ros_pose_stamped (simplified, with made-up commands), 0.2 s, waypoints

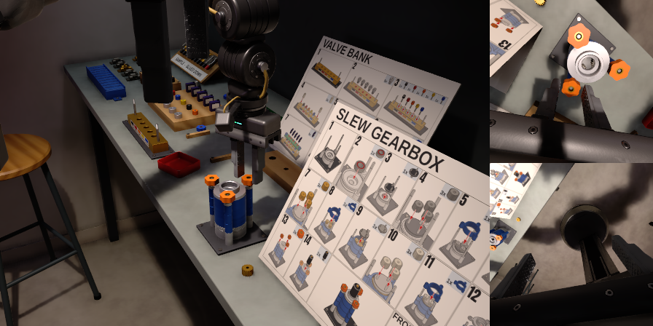R 367 -19 444, 0 0 -100, -25 -97 0, 110. L 458 379 121, 0 0 -100, -72 69 0, 31. Camera 385 -447 567, 7 89 -46, 100 -9 -1
right_pose: {position: {x: 0.3668, y: -0.0192, z: 0.4440}, orientation: {x: -0.992, y: 0.126, z: 0.002, w: 0.000}}
right_gripper: {position: 0.1100}
left_pose: {position: {x: 0.4579, y: 0.3788, z: 0.1206}, orientation: {x: -0.392, y: 0.920, z: -0.001, w: 0.000}}
left_gripper: {position: 0.0315}

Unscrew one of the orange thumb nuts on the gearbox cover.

right_pose: {position: {x: 0.3666, y: -0.0187, z: 0.4438}, orientation: {x: -0.992, y: 0.126, z: 0.002, w: 0.000}}
left_pose: {position: {x: 0.4586, y: 0.3793, z: 0.1199}, orientation: {x: -0.376, y: 0.926, z: -0.001, w: 0.000}}
left_gripper: {position: 0.0005}
